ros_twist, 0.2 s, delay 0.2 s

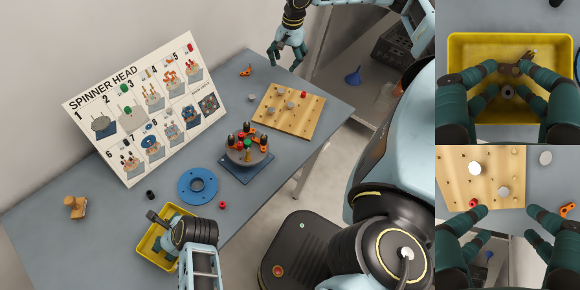R 441 -300 151, 0 0 -100, 100 9 0, 45, tips 19 -31 131, 19 31 131, -19 31 131, -19 -31 131. L 428 335 34, 49 5 -87, 11 -99 0, 24, tips 18 21 131, 19 -20 131, -19 -19 131, -19 20 131. Base. Camera 184 406 739, 36 -44 -82, -82 -57 -5

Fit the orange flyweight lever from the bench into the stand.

right_twist: {linear: {x: 0.115, y: -0.015, z: -0.078}, angular: {x: -0.04, y: 0.01, z: -2.08}}
right_gripper: {position: 0.045}
right_thumb: {thumb_x: 0.000, thumb_y: 0.000, thumb_z: 0.000}
right_index: {index_x: 0.000, index_y: 0.000, index_z: 0.000}
right_middle: {middle_x: 0.000, middle_y: 0.000, middle_z: 0.000}
right_ring: {ring_x: 0.000, ring_y: 0.000, ring_z: 0.000}
left_twist: {linear: {x: 0.002, y: 0.004, z: 0.032}, angular: {x: 0.00, y: 0.00, z: 0.00}}
left_gripper: {position: 0.025}
left_thumb: {thumb_x: 0.000, thumb_y: -0.008, thumb_z: -0.001}
left_index: {index_x: 0.000, index_y: 0.007, index_z: 0.000}
left_middle: {middle_x: 0.000, middle_y: 0.000, middle_z: 0.000}
left_ring: {ring_x: 0.000, ring_y: 0.000, ring_z: 0.000}
cmd_vel: {linear: {x: 0.000, y: 0.000}, angular: {z: 0.00}}
